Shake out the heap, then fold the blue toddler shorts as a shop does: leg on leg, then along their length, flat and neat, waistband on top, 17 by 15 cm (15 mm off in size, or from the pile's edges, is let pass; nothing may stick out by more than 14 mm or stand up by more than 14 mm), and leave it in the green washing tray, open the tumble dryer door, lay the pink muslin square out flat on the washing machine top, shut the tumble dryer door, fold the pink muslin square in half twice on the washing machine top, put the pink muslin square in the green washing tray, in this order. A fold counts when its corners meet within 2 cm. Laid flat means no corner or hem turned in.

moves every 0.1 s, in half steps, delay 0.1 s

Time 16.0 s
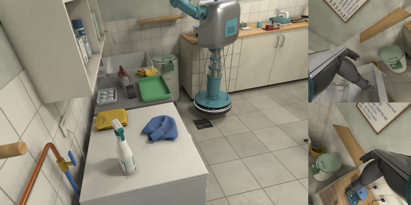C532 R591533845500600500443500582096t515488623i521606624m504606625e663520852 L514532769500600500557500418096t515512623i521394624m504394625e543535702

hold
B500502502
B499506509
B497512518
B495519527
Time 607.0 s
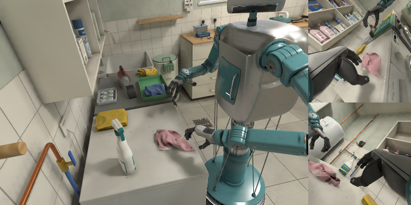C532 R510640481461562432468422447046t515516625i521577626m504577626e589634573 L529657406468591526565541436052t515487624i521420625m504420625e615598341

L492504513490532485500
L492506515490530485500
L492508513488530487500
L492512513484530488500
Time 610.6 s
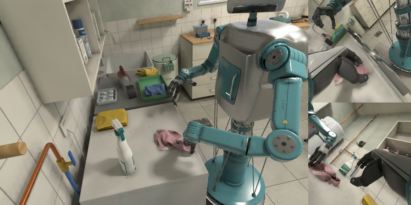C532 R510640481461562432468421447046t515516625i521577626m504577626e589634573 L525674415500600500513500401037t515479624i521428625m504427625e586618356

L500502498t500497500i500505500m500505500
Lt500496500i500505500m500505500
L500504500i500505500m500505500
Lt500496500i500505500m500505500
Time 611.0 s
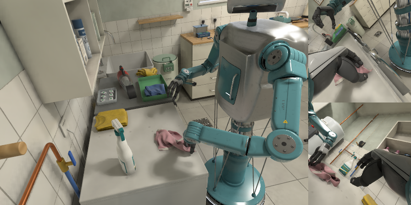C532 R510640481461562432468421447046t515516625i521577626m504577626e589634573 L524674415500600500513500401027t515476624i521434625m504433625e586618356

Lt500496500i500505500m500505500
Lt500496500i500505500m500505500
Lt500496500i500505500m500505500
Lt500495500i500505500m500505500
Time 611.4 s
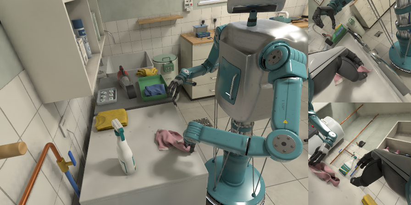C532 R510640481461562432468421447046t515516625i521577626m504577626e589634573 L524674415500600500514501401018t515472624i521439625m504439625e586618356

Lt500495500i501505500m500505500
L500506498t500495500i501505500m500505500
Lt500495500i500505500m500505500
L500504500t499494500i500505500m500505500
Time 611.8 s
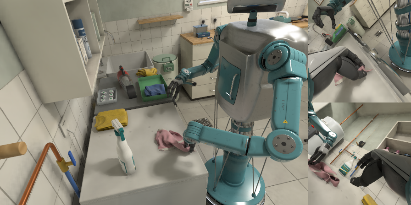C532 R510640481461562432468421447046t515516625i521577626m504577626e589634573 L524674414500600500514500401008t516468625i521445626m504445625e586618356

Lt499494500i500505500m500505500
Lt499493499i500506499m500505500
Lt500492499i500505499m500505500
Lt500491499m500505500
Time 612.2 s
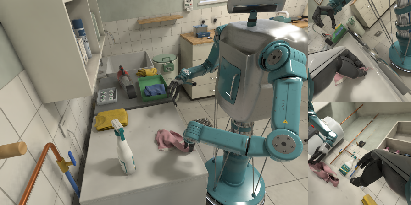C532 R510640481461562432468421447046t515516625i521577626m504577626e589634573 L524674414500600500514500401000t515465625i521450625m504450626e586618356

L500502500t500494499i500502499m500501499
L502504500t501483494i498510496m501505497
Lt503471488i497518492m501510495
Lt504462482i497523488m501513493
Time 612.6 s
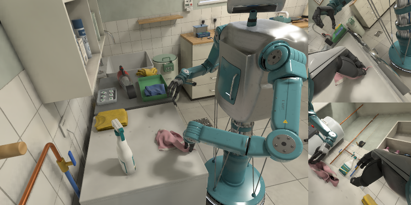C532 R510640481461562432468421447046t515516625i521577626m504577626e589634573 L524674414500600500513500401000t515464626i521452625m504452625e586618356

hold
hold
hold
Li497523488
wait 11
L500506500
L500504500
hold
hold
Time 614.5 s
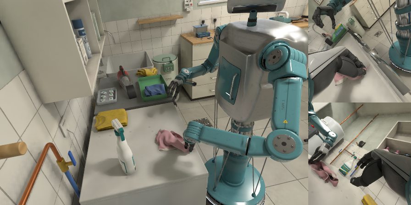C532 R510640481461562432468421447046t515516625i521577626m504577626e589634573 L524674414500600500513500401000t515464626i521451625m505453625e586618356

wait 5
L498496502
L498488502
L495476505
L491466505
L489458506
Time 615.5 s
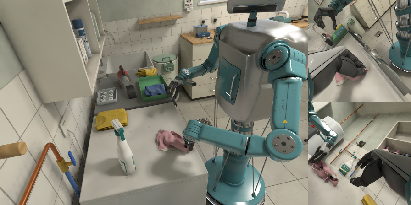C532 R510640481461562432468421447046t515516625i521577626m504577626e589634573 L524670415500600500513500401000t515463626i521451625m505453625e585617356

L485454508
L485454508
L483452508502502500500
L481454509504500499500
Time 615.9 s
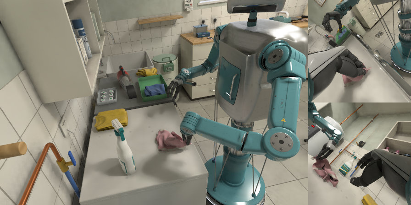C532 R510640481461562432468421447046t515516625i521577626m504577626e589634573 L521661417500600500513500401000t515463626i521451625m505453625e581614356

L477456511
L475456511504500499500
L475456511
L475456511502500500500
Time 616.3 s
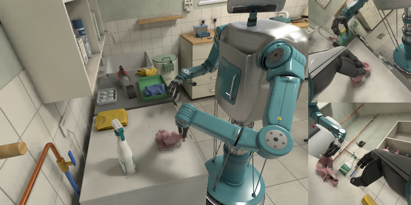C532 R510640481461562432468421447046t515516625i521577626m504577626e589634573 L516651419500600503513503401000t515463626i521451625m505453625e575613357

L478456513502500500500
L478456513
L477456511502500502500
L477456511504500501500
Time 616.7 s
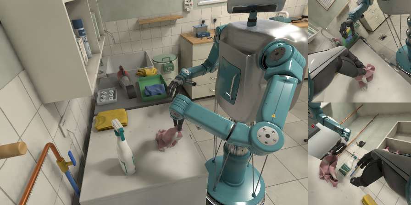C532 R510640481461562432468421447046t515516625i521577626m504577626e589634573 L511642421500600504513504401000t515463626i521451625m505453625e569610360

L477456511
L479454511502500500500
L481454511502500500500
L483454510504500501500
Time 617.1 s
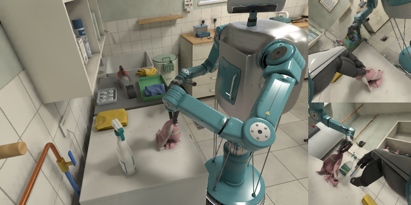C532 R510640481461562432468421447046t515516625i521577626m504577626e589634573 L506633424499600506513506401000t515463626i521451625m505453625e564607362

L485452510504500501500
L485452508504500501500
L485452508506500501500
L487452508
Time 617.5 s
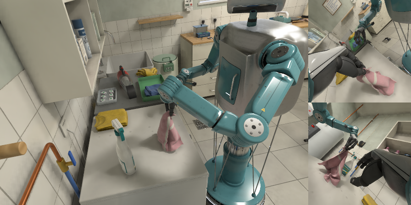C532 R510640481461562432468421447046t515516625i521577626m504577626e589634573 L503623426499600509513509401000t515463626i521451625m505453625e559604364

L489452508504500499500
L489450508504500499500
L487450508506500501500
L489450508
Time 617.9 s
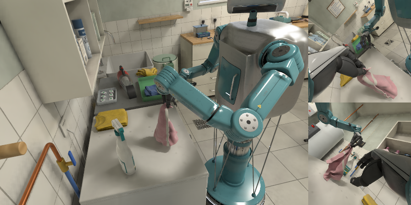C532 R510640481461562432468421447046t515516625i521577626m504577626e589634573 L501612428499599513513513402000t515463626i521451625m505453625e555599366

L491452507504500501500
L493454505504500501500
L494462503504500499500
L496472503504500499500
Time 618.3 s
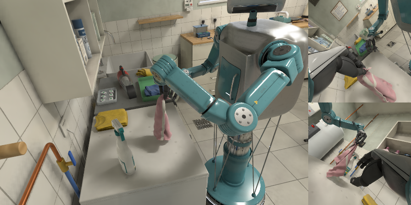C532 R510640481461562432468421447046t515516625i521577626m504577626e589634573 L499602429498599516513516402000t515463626i521451625m505453625e551595367

L496480503
L498488502
hold
hold
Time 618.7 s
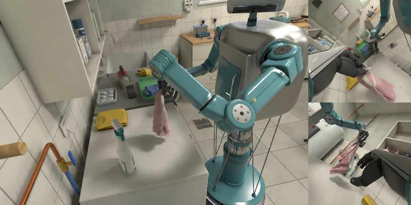C532 R510640481461562432468421447046t515516625i521577626m504577626e589634573 L498599429498599517513517402000t515463626i521451625m505453625e550594368

hold
hold
hold
hold
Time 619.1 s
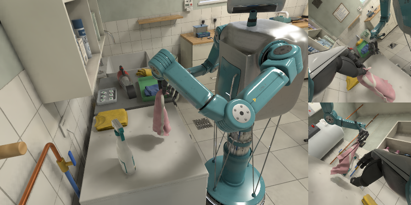C532 R510640481461562432468421447046t515516625i521577626m504577626e589634573 L498599429498599517513517402000t515463626i521451625m505453625e550594368

hold
hold
hold
hold
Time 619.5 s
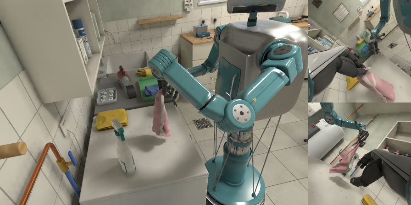C532 R510640481461562432468421447046t515516625i521577626m504577626e589634573 L498599429498599517513517402000t515463626i521451625m505453625e550594368

hold
hold
hold
hold
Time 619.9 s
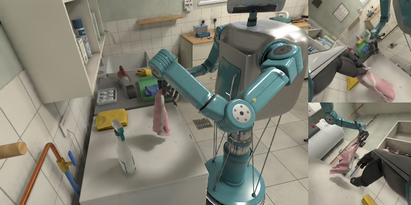C532 R510640481461562432468421447046t515516625i521577626m504577626e589634573 L498599429498599517513517402000t515463626i521451625m505453625e550594368

hold
hold
hold
hold
hold
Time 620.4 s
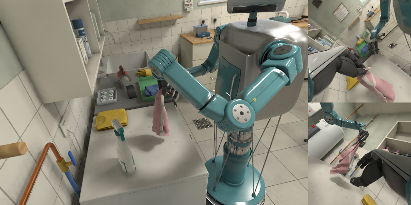C532 R510640481461562432468421447046t515516625i521577626m504577626e589634573 L498599429498599517513517402000t515463626i521451625m505453625e550594368

hold
hold
hold
hold
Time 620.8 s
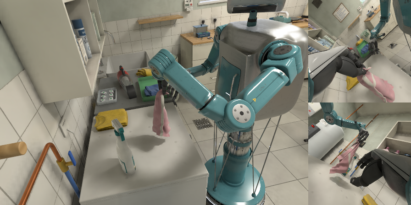C532 R510640481461562432468421447046t515516625i521577626m504577626e589634573 L498599429498599517513517402000t515463626i521451625m505453625e550594368

hold
hold
R498500500497502496500t500503500i500497500m500497500 L500500502
R498500500497504492500t500508500i500494500m500494500 L499500504
R496500499494508487500t500510500 L497500508
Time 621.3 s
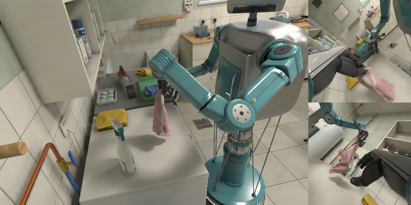C532 R510640481462562432466422448041t515519625i521574626m504575626e589634573 L498599430498599517513517402000t515463626i521451625m505453625e550594368

R494500499491510481500t500505500i500494500m500494500 L495500511
R492500499489512475500t500505500i500494500m500494500 L496500513
R490502499486514474500t500506499i500494499m500496499 L496500513
R490502497486514472500t500502500i500498500m500497500 L496500515
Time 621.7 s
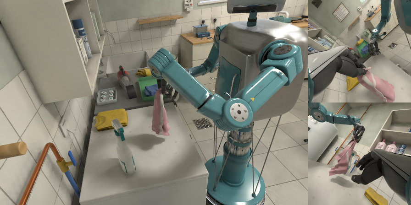C532 R508640481466563430449425458025t515527625i521567626m504568626e590635571 L497599432498599517513517402000t515463626i521451625m505453625e549594370

R490502497488514471500m500499500 L496500515
R490502497488514471500t500499500m500499500 L496500513
R490502499486516472500 L494500513
R490502497486516472500 L494500515
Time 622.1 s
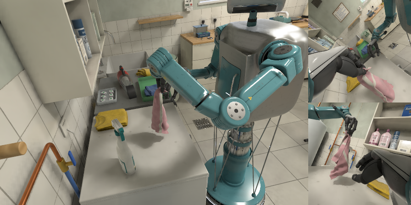C532 R506640480472562427431434471024t515528624i521567626m504566625e595641560 L496599435498599517513517402000t515463626i521451625m505453625e548593372

R490502497488516471500 L496500515
R490502497488514471500 L496500513
R490502497488514471500 L496500513
R490502497488514471500e506510455 L496500513
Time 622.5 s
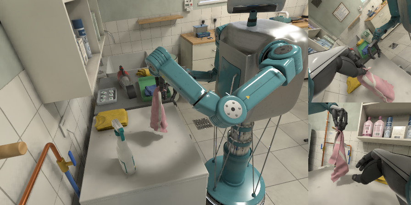C532 R504641480477561424416448484024t515528624i521567626m504566625e598645548 L495599438498599517513517402000t515463626i521451625m505453625e546593374

R490502497486516474500e500506468 L496500513
R488500498486516474500e497504476 L496500513
R487500496486514474500e491504479 L496500513
R487502496481510478500e491502493 L496498513
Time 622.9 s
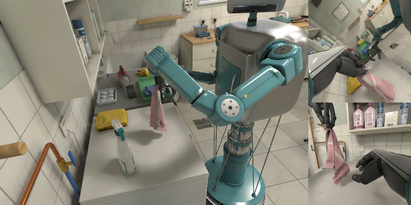C532 R502641479480557420406465498024t515528624i521567626m504566625e598646543 L494599441498599517513517402000t515463626i521451625m505453625e545593376

R487506494476508483500e493500509 L494500515
R487506494470508488500e493498519 L494500517
R487506492468506490500e493496519 L494500517
R486508488468506490500e493498509 L494500517
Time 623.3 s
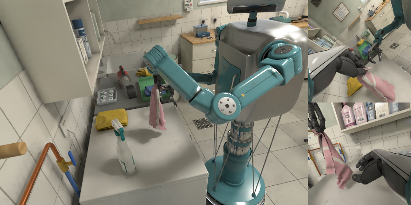C532 R499641477481542411403476509024t515528624i521567626m504566625e596646545 L493599444498599517513517402000t515463626i521451625m505453625e544593378

R486508484468506490500e491498507 L494500517
R486508484468506490500e487498508 L494500515
R485506482466506490500e486500504 L494500515
R485506480466506490500 L496500515
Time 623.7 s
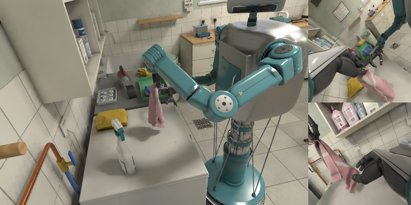C532 R496642473479522405403486518024t515528624i521567626m504566625e593645547 L492599447498599517513517402000t515463626i521451625m505453625e542592380

R485508480469506492500 L496500515
R487506482471506492500 L496498513
R490506483475506493500 L496500513
R492504485481504494500 L497500508
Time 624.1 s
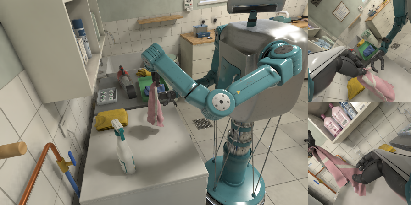C532 R493643469476502403403496524024t515528624i521567626m504566625e589645547 L491599450498599517513517402000t515463626i521451625m505453625e541592383

R495504491487502496500 L499500506
R497502494
hold
hold
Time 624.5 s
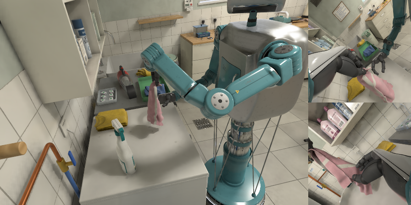C532 R492643468475497403403500525024t515528624i521567626m504566625e587645549 L491599451498599517513517402000t515463626i521451625m505453625e541591383

hold
hold
hold
hold
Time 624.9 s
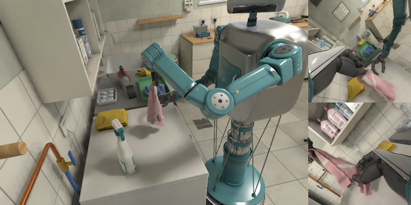C532 R492643468475497403403500525024t515528624i521567626m504566625e587645548 L491599451498599517513517402000t515463626i521451625m505453625e541591383

hold
hold
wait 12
R499500496
R501500492
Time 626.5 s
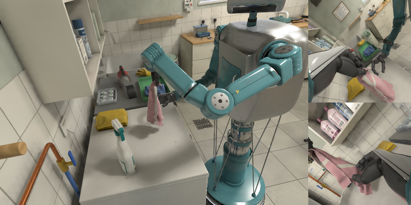C532 R492643468475497403403500525024t515528624i521567626m504566625e587645548 L491599451498599517513517402000t515463626i521451625m505453625e541592383

R502500486
R502502482
R501500478498500500500
R503500475
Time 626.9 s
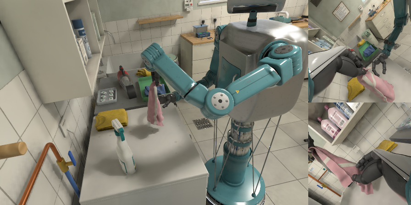C532 R492643464475497403403500525024t515528624i521567626m504566625e587646544 L491599451498599517513517402000t515463626i521451625m505453625e541592383

R502500473
R502500473
R503500475
R505500475
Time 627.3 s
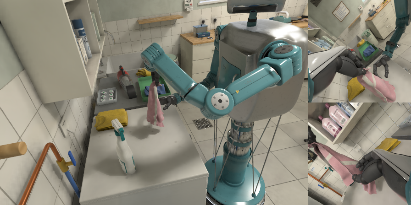C532 R493643459475496403403500525024t515528624i521567626m504566625e588646538 L491599451498599517513517402000t515463626i521451625m505453625e541591383

R504500473
R505500475
R503500477
R503502479
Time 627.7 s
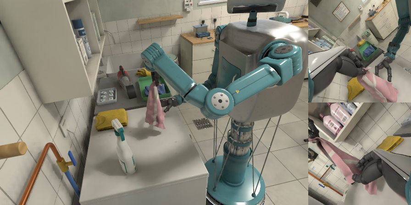C532 R494643454475496403403500525024t515528624i521567626m504566625e589647533 L491599451498599517513517402000t515463626i521451625m505453625e541591383

R502500486
R501500490
hold
R500500498
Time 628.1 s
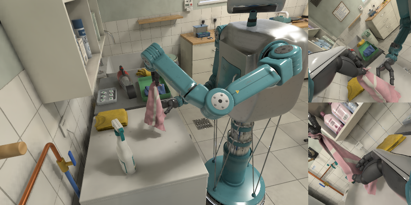C532 R494643451475496403403500525024t515528624i521567626m504566625e589647531 L491599451498599517513517402000t515463626i521451625m505453625e541592383

hold
hold
hold
hold
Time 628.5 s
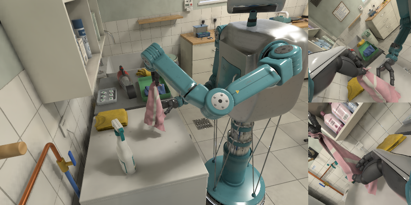C532 R494643451475496403403500525024t515528624i521567626m504566625e589647530 L491599451498599517513517402000t515463626i521451625m505453625e541592383

hold
hold
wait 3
R502500500
hold
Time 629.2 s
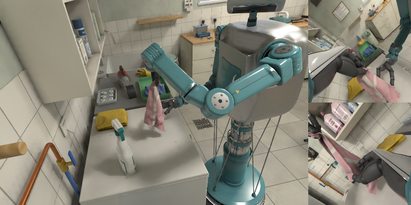C532 R494643451475496403403500525024t515528624i521567626m504566625e590647530 L491599451498599517513517402000t515463626i521451625m505453625e541592383

R504500501
R506500501
R508500501
R508500501500500498500
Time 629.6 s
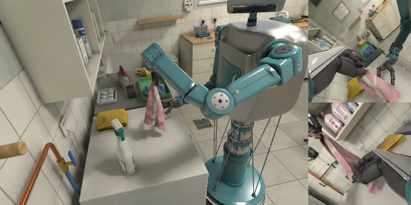C532 R495643451475496403403500525024t515528624i521567626m504566625e591647530 L491599451498599517513517402000t515463626i521451625m505453625e541592383

R506500501
R506500501
R506500501
R506500501
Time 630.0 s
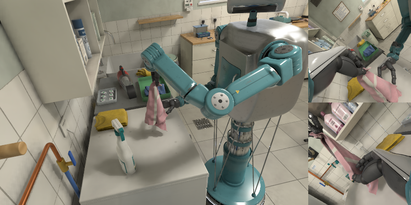C532 R497643451475496403403501525024t515528624i521567626m504566625e593647530 L491599451498599517513517402000t515463626i521451625m505453625e541592383

R506500501
hold
R502500500
hold
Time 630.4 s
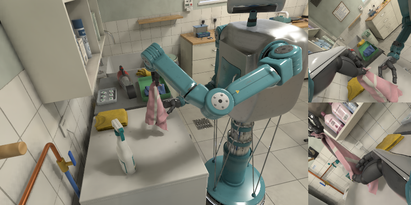C532 R498643451475496403403501525024t515528624i521567626m504566625e594647530 L491599451498599517513517402000t515463626i521451625m505453625e541592383

hold
hold
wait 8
Re493500511
Re490500515
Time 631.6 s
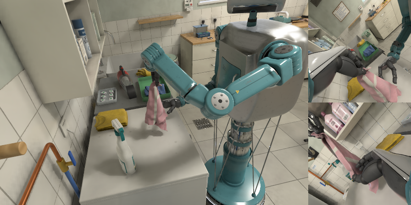C532 R498643451475497403403501525024t515528624i521567626m504566625e593647531 L491599451498599517513517402000t515463626i521451625m505453625e541592383

Re490500515
hold
Re493498509
hold
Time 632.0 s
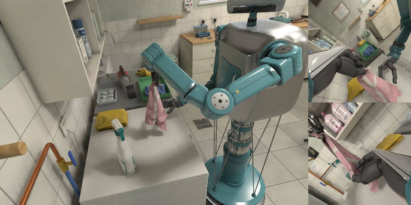C532 R498643451475496403403501525024t515528624i521567626m504566625e592647533 L491599451498599517513517402000t515463626i521451625m505453625e541591383

Re493500509
R498500502
R499500506500500498500
R497500510501500494500e499498510
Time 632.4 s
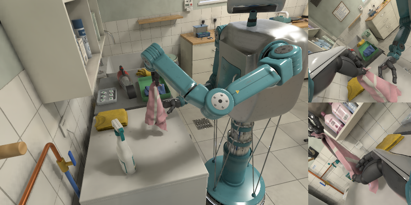C532 R498643452475497403403501525024t515528624i521567626m504566625e591647534 L491599451498599517513517402000t515463626i521451625m505453625e541592383

R496500513503500490500 L500500500
R494498517502498488500
R494500519502498488500
R493500521502498486500
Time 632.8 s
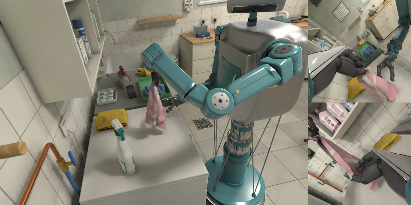C532 R497643455476500403403508524024t515528624i521567626m504566625e590646537 L491599451498599517513517402000t515463626i521451625m505453625e541591383

R493500521502498486500
R493498523502498486500
R493500521502498486500
R494500519502498488500
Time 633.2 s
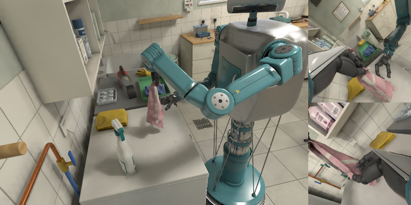C532 R495643460478504403404518523024t515528624i521567626m504566625e589646541 L491599451498599517513517402000t515463626i521451625m505453625e541591383

R494500519502498488500
R496498515501498490500
R497500510501500494500
R497500506
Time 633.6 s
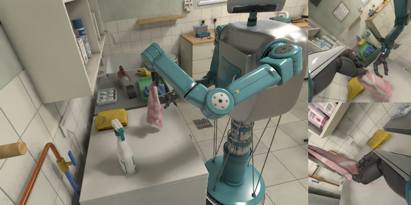C532 R494643463479507402406525522024t515528624i521567626m504566625e588646544 L491599451498599517513517402000t515463626i521451625m505453625e541591383

hold
hold
hold
hold
hold
